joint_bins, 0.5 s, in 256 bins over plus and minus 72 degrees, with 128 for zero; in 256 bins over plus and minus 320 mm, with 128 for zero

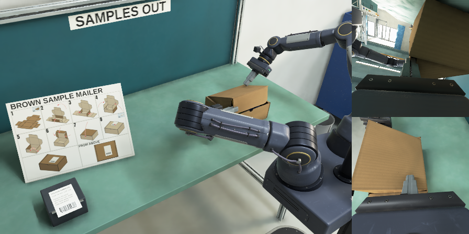R joints 20 56 30 70 1 58 -92, 593 -90 135, 0 70 -71, 100 0 0, 0. L joints 44 66 34 93 -144 -64 -127, 468 89 120, -1 -100 0, 98 -1 -18, 2. Torso joints 569. Base. Camera -386 938 923, 68 -44 -59, -53 -85 2

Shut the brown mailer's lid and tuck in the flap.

129 128 128 129 128 127 127 0 129 131 127 127 126 128 120 29 128 128 128 128
